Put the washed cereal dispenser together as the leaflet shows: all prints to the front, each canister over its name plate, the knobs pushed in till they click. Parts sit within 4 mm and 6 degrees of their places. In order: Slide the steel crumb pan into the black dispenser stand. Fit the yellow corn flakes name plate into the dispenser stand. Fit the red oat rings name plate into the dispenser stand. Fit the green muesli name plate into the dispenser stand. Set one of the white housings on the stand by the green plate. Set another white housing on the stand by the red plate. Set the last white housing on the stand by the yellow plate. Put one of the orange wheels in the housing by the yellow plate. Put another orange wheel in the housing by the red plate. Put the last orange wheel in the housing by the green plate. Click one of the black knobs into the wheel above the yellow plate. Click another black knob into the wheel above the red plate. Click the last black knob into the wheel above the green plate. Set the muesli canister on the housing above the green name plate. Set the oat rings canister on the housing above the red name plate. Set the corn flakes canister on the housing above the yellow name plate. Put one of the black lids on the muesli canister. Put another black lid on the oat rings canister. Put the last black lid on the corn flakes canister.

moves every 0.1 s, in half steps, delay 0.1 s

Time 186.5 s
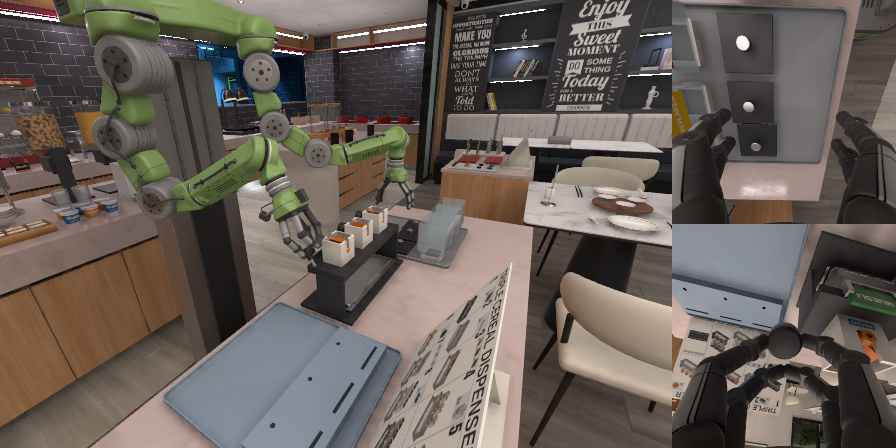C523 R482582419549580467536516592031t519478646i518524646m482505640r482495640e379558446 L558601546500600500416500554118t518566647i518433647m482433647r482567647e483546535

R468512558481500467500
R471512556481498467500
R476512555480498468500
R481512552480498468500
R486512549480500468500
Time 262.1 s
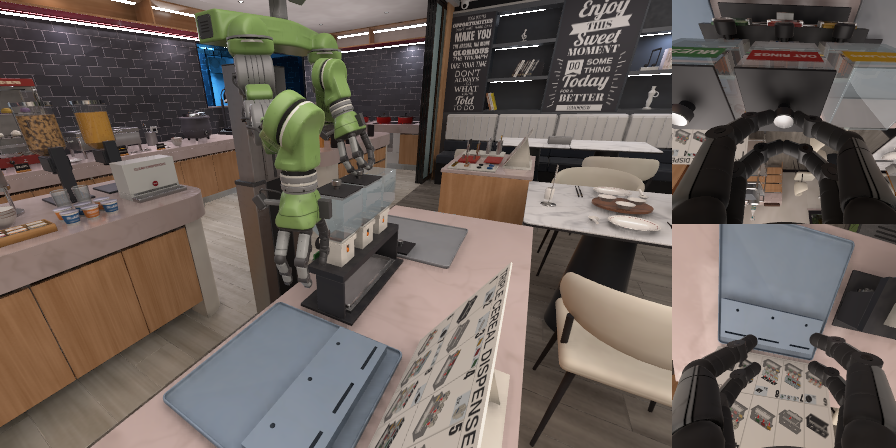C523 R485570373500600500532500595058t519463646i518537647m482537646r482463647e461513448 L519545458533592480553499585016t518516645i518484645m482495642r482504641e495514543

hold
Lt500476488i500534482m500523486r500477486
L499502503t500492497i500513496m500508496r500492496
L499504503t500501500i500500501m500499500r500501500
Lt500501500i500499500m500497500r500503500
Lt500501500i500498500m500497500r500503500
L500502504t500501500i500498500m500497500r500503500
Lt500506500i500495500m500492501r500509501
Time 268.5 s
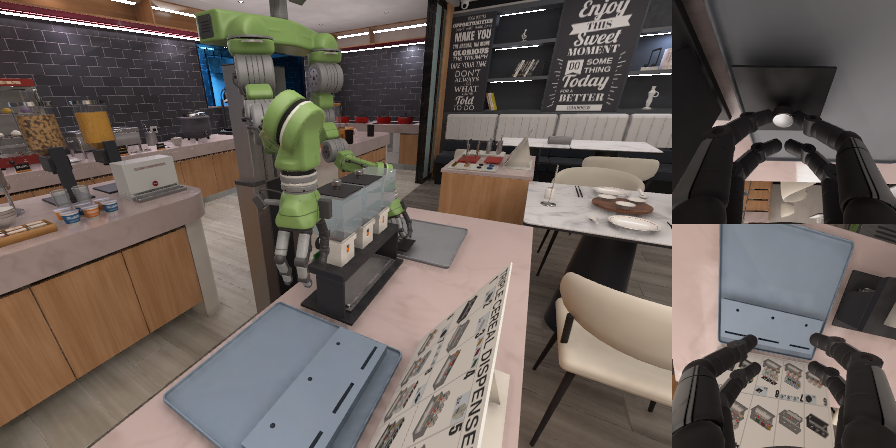C523 R485570373500600500532500595058t519463646i518537647m482537646r482463647e461513447 L563618512533592479554500584018t518516646i518482646m482493642r482506642e499552589

L499392503t500480490i500529486m500515492r500485492
L498392501t500477488i500533482m500519489r500481489
L500392500t500474486i500537479m500522486r500478486
L501392502t500472484i500541475m500526483r500475483
L501392502t500469482i500544472m500529480r500471480
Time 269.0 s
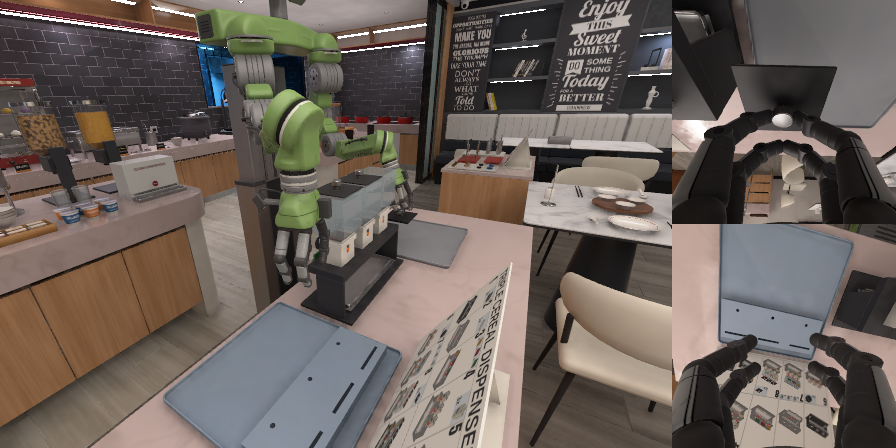C523 R485570373500600500532500595058t519463646i518537647m482537646r482463647e461513447 L562593512533592478554501584017t518515646i518482646m482494641r482505641e499547589

L499394503t500470482
L498392501
L495392496r500472480
L491392489
L484396479e520460457
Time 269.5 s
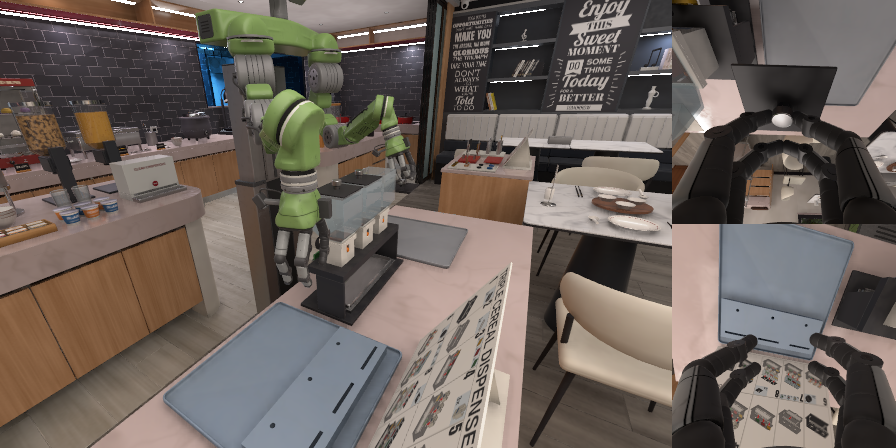C523 R485570373500600500532500595058t519463646i518537647m482537646r482463647e461513447 L562562510533592478554501584016t518514645i518482646m482495641r482504641e503536584

L478402469e522466448
L469410458e519464440
L462416448
L456424443e510454437
L451430439
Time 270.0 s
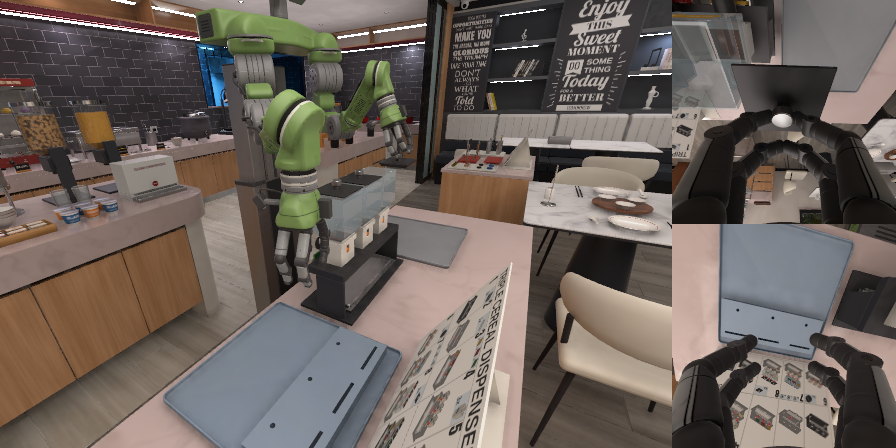C523 R485570373500600500532500595058t519463646i518537647m482537646r482463647e461513447 L554541500533592479554500584016t518514645i518482646m482495641r482504641e506528573

L450436432
L450450432
L453490437
L461532449
L475554471
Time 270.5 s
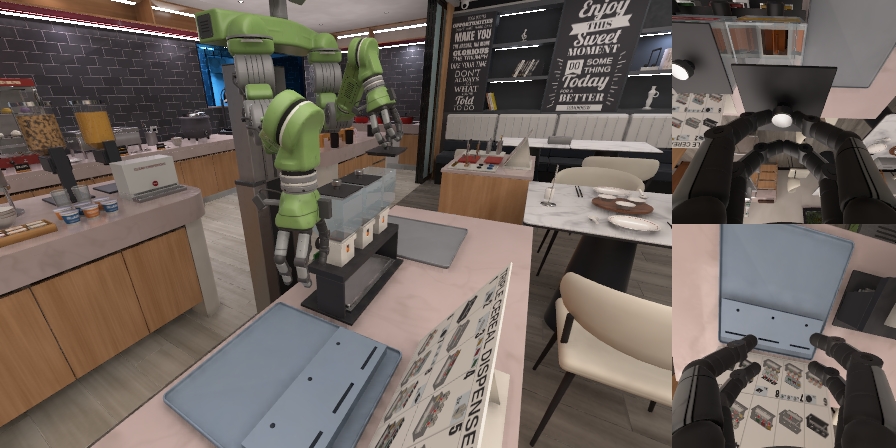C523 R485570373500600500532500595058t519463646i518537647m482537646r482463647e461513448 L542532481533592480554500584016t518514645i518482646m482495641r482504641e504516558

L490556492
L498536504
hold
L500500504
hold
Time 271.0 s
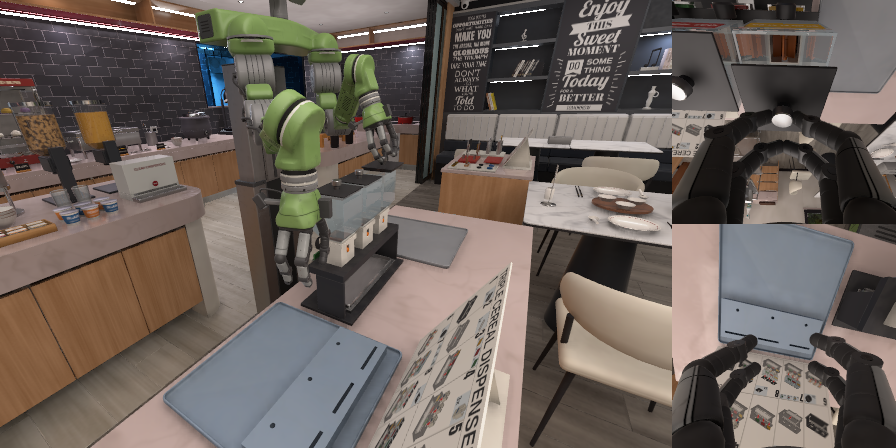C523 R485570374500600500532500595058t519463646i518537647m482537646r482463647e461513448 L540541479533592479554500584016t518514645i518482646m482495641r482504641e503522557

L498498504
L489500509t500471483i500544471
L482500516
L479500518499500503500
L477500517
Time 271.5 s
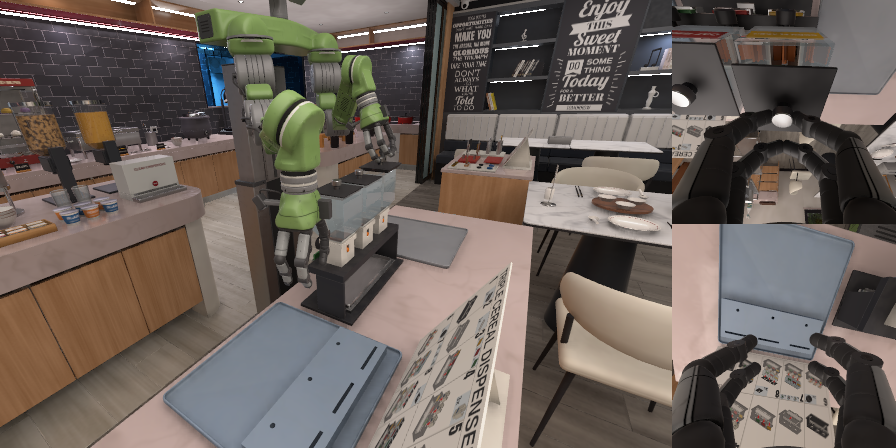C523 R485570373500600500532500595058t519463646i518537647m482537646r482463647e461513448 L537541481532592478554501584016t518514645i518482646m482495641r482504641e502522559

L486500511
L494498506
hold
hold
L499500503500498500500
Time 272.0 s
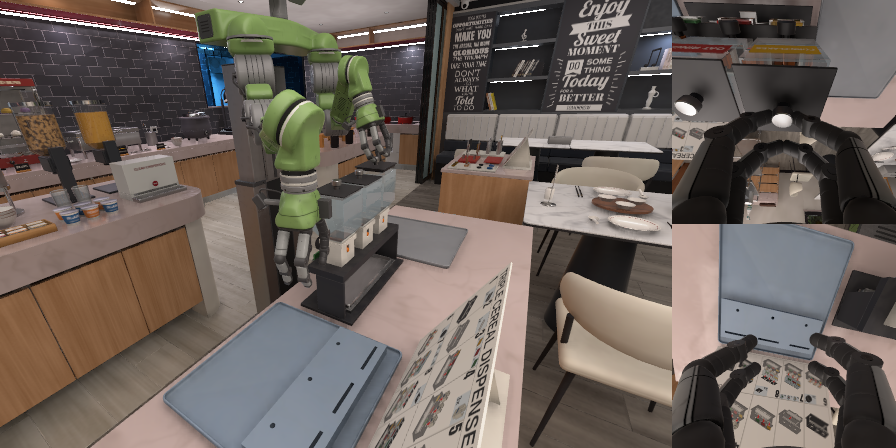C523 R485570373500600500532500595058t519463646i518537647m482537646r482463647e461513447 L535541482531593479554501584016t518514645i518482646m482495641r482504641e501523560

L499504506
L499508506
L499510503
L499510503
L499508503
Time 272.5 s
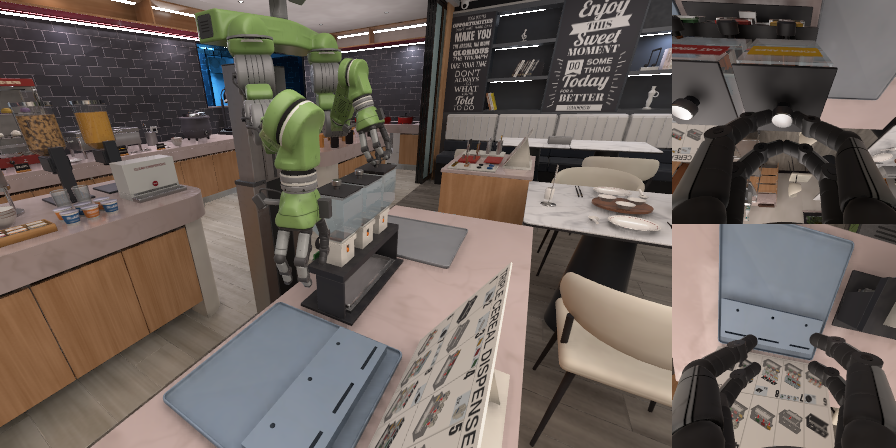C523 R485570373500600500532500595058t519463646i518537647m482537646r482463647e461513448 L535544482532593479553501585016t518514645i518482646m482495641r482504641e501524561

L499508503
L498510504
L498508504
hold
hold
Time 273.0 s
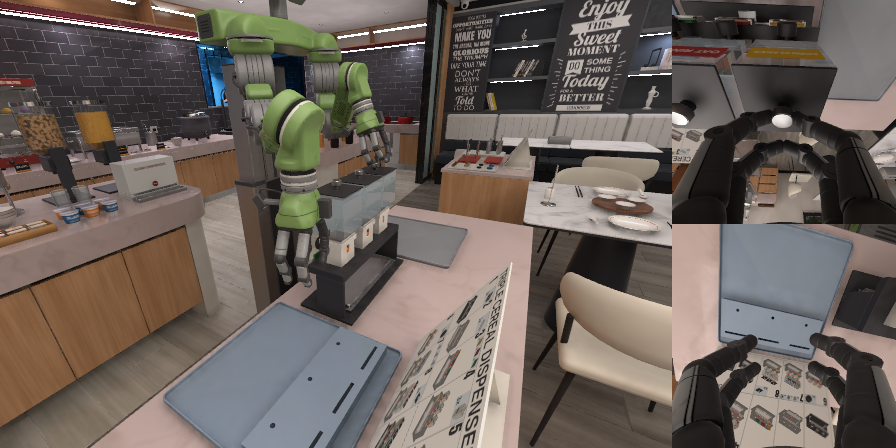C523 R485570373500600500532500595058t519463646i518537647m482537646r482463647e461513447 L535545482532592479553501585016t518514646i518482646m482495641r482504641e501525561

L499498503
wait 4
L499500503t501481491i500530485m500518489r500482489
L500502504t500497499i500506499m500503499r500497499
L500504504t500501500i500499500m500498500r500502500
Lt500501500i500499500m500497500r500503500
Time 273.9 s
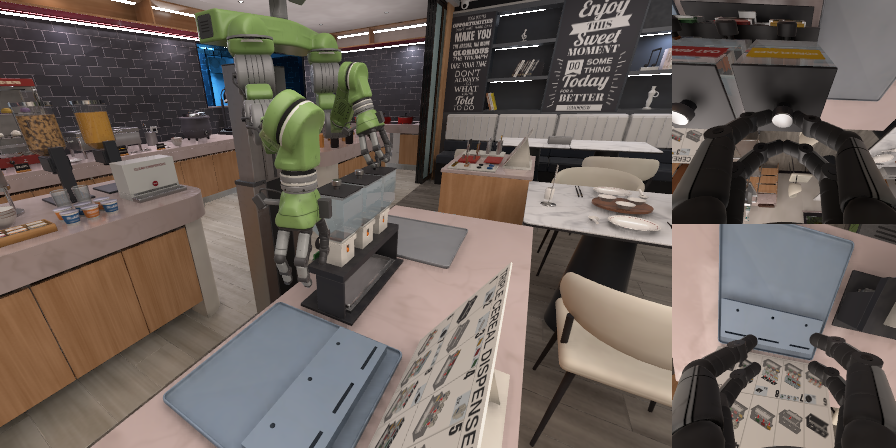C523 R485570373500600500532500595058t519463646i518537647m482537646r482463647e461513447 L535545482532592479553501585019t518516646i518481646m482494642r482505642e501525561

Lt500501500i500499500m500497500r500503500
Lt500502500i500499500m500497500r500503500
Lt500508500i500493500m500489502r500512502
Lt500514500i500486500m500481504r500520504
Lt500518500i500482500m500476504r500524504
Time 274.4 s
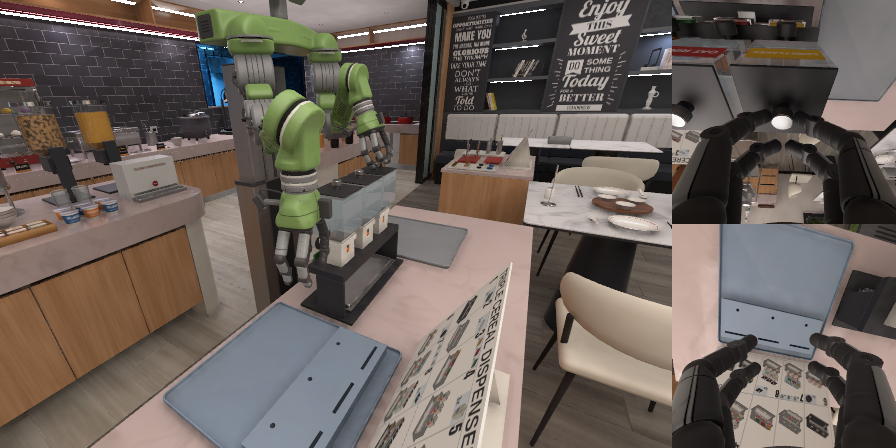C523 R485570373500600500532500595058t519463646i518537647m482537646r482463647e461513447 L535546482532593479553501585030t518522646i518476646m482486643r482514643e501525561

Lt500518501i500482500m500476503r500524503
Lm500483501r500518501
Li500495500r500510500
Lr500505500
Lm500498500
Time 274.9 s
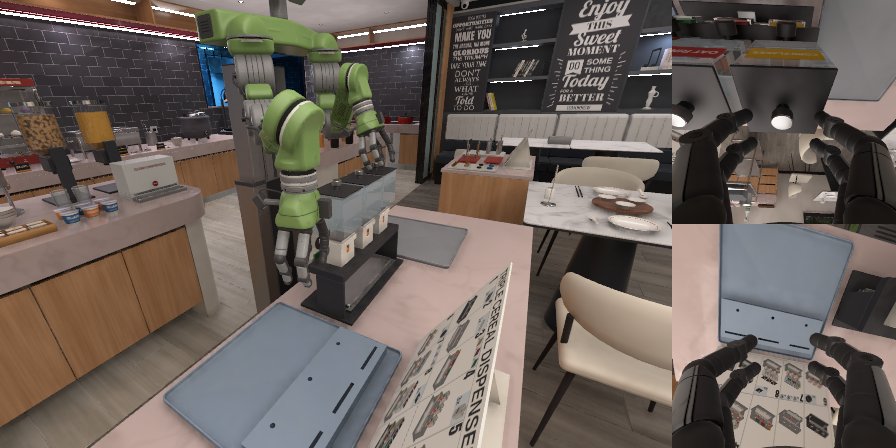C523 R485570373500600500532500595058t519463646i518537647m482537646r482463647e461513447 L535546482532593479553501585069t518542647i518457647m482458646r482542646e501525561

L498494504
L498484504
L506470510
L525454524t501501500
L546454542
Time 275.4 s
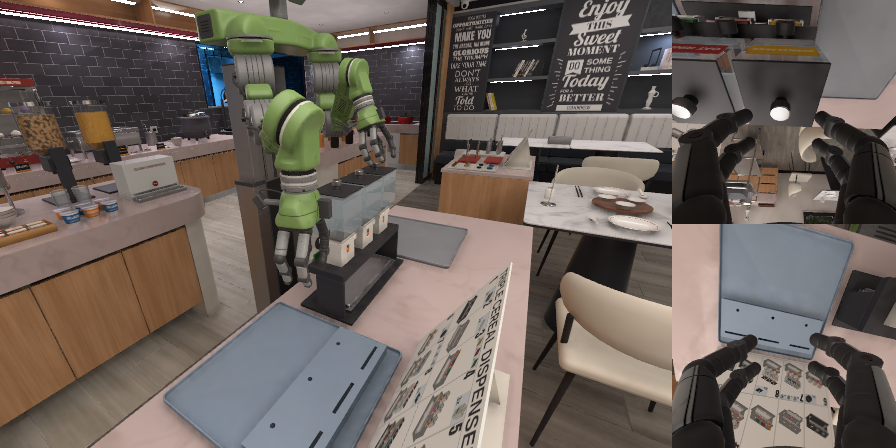C523 R485570373500600500532500595058t519463646i518537647m482537646r482463647e461513448 L537540484532592479553501585070t518542647i518457647m482458646r482543647e502522562

L564478559
L572502568
L575512569
L575512569502498499500
L575514569
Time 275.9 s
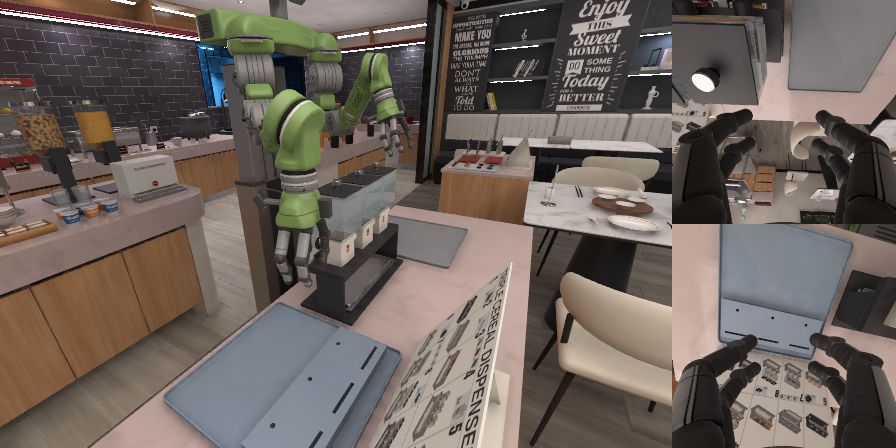C523 R485570374500600500532500595058t519463646i518537647m482537646r482463647e461513447 L556539500531593479553502585070t519543647i518457647m482458646r482543647e507524571

Re501496497 L575514569e524524523
L574514567
L569512563
L557508552
L539506539
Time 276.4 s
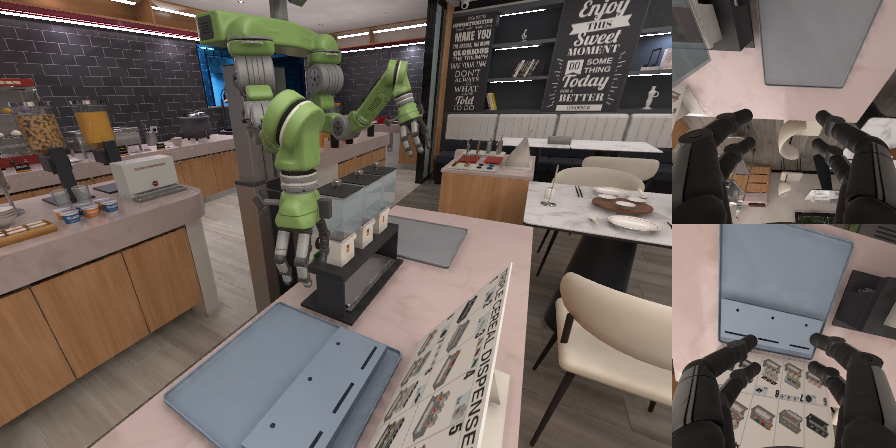C523 R485570373500600500532500595058t519463646i518537647m482537646r482463647e461512447 L575543516531593479553501585070t519543647i518457647m482458646r482543647e513529577

L518502521
hold
hold
hold
hold
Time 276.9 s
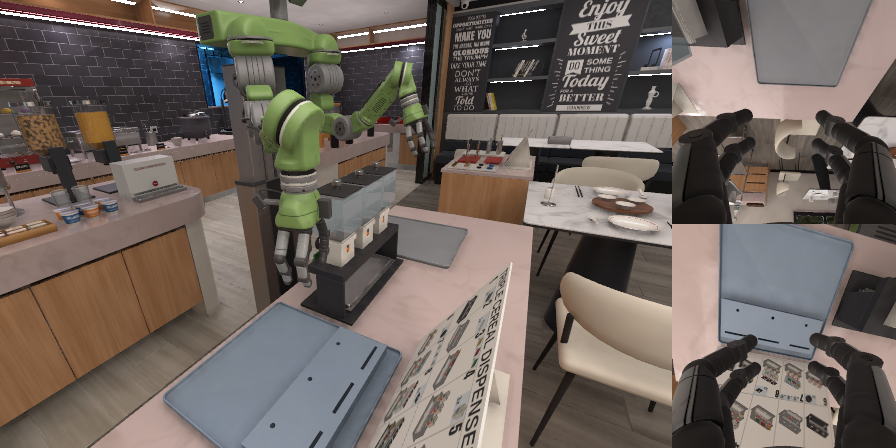C523 R485570373500600500532500595058t519463646i518537647m482537646r482463647e461512447 L577543519532593480553501585070t519543647i518457647m482458646r482543647e514529578

hold
hold
hold
hold
hold
hold
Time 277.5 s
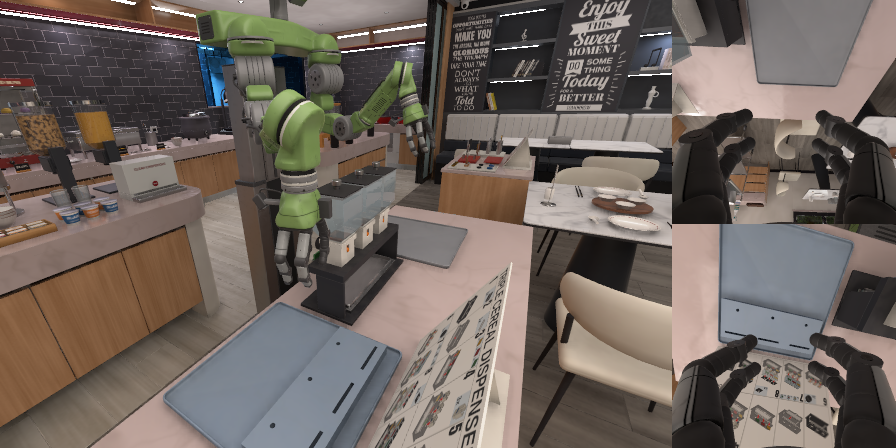C523 R485570373500600500532500595058t519463646i518537647m482537646r482463647e461512447 L577543519532593480553501585070t519543647i518457647m482458646r482543647e513529578

hold
hold
hold
hold
hold
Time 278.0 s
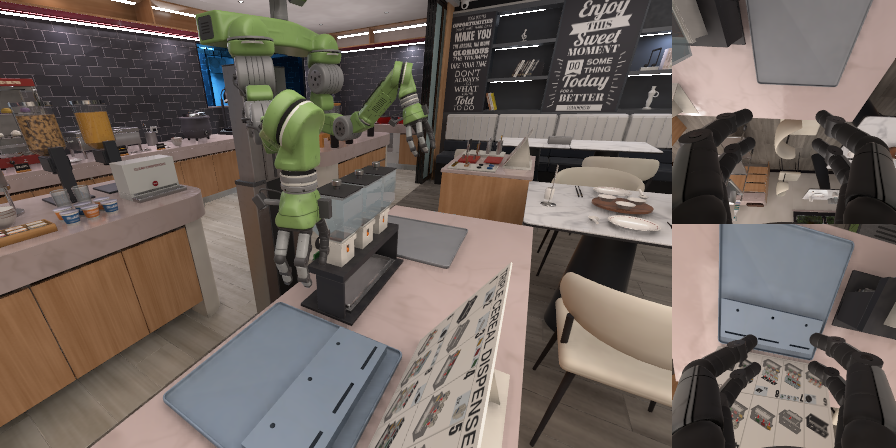C523 R485570373500600500532500595058t519463646i518537647m482537646r482463647e461512447 L577543519532593480553501585070t519543647i518457647m482458646r482543647e513529578

done
